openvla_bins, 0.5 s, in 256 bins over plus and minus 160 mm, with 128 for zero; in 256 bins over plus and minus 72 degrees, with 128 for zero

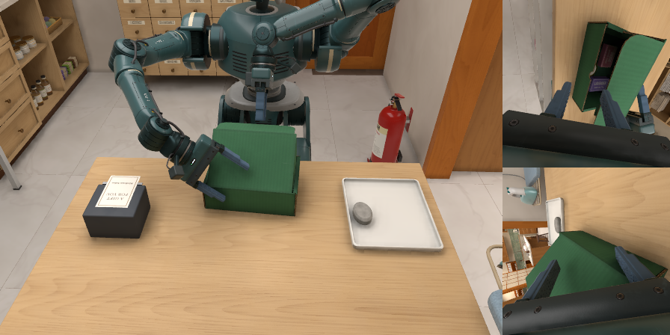R -46 32 1001, 82 51 27, -58 76 30, 90. L 25 -137 1123, -6 99 13, -13 12 -98, 48. Base. Camera 742, -2 -78 -62

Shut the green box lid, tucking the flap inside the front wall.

128 128 128 128 128 128 209 129 143 137 127 128 129 112 128 128 128
